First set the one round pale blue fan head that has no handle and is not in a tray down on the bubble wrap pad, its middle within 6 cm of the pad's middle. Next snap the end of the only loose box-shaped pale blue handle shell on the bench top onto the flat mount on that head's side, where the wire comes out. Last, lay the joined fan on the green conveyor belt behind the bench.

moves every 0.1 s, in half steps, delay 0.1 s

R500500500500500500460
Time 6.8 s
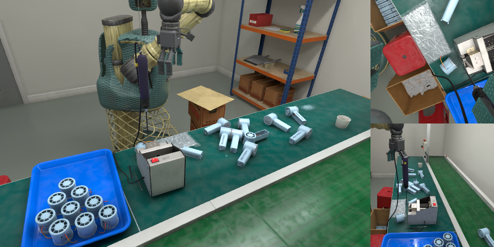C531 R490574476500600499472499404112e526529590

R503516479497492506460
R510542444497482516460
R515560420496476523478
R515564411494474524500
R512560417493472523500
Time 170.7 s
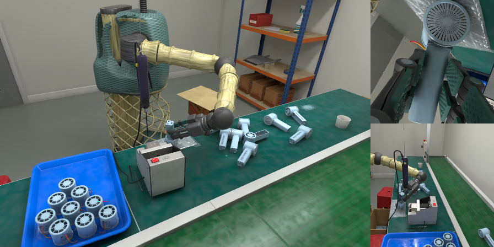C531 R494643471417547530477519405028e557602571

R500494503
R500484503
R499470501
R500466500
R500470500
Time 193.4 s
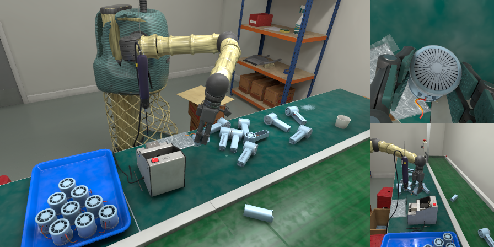C531 R521638458479598503479499402052e558572573

R439518544508512536500
R434526540508512536500
R431534538506512538500
R431538538506512535500
R434536535506512532500e496580510
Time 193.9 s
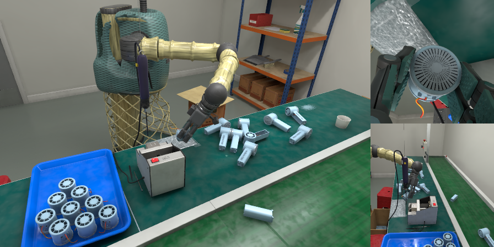C531 R504644469449585512469496405052e559588578

R449526527506510527500e495566503
R467518519504506520500
R485508508
hold
hold
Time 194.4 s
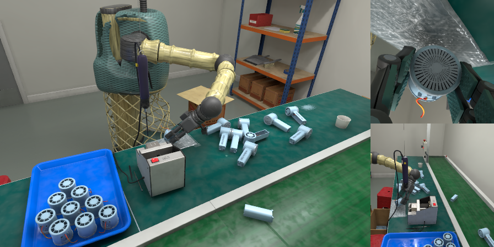C531 R493651476434573520464492407052e558602580

hold
hold
R500508500
R499518501
R499522501
R500520500
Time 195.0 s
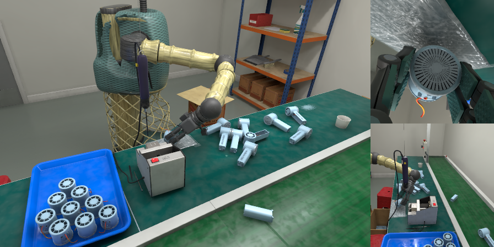C531 R492653476434573520464492407052e558603580

R500516500
R500510500
R500504500
hold
hold
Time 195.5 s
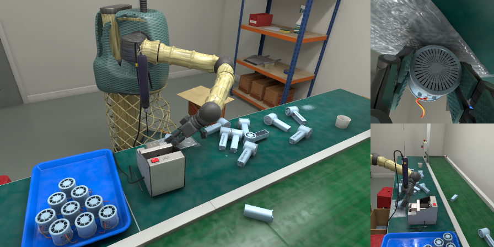C531 R493657476434573520464492407052e558605580

R499500501500500500516
hold
hold
hold
R500498500499500499500
R497496503496500486500
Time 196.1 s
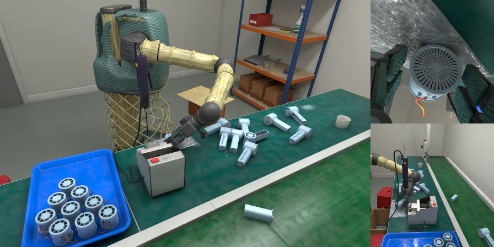C531 R492657476434573520464492407068e558605580

R493494505493498472500
R493492505490498467500
R493492505488498465500
R495492503491498465500
R493492502491498465500
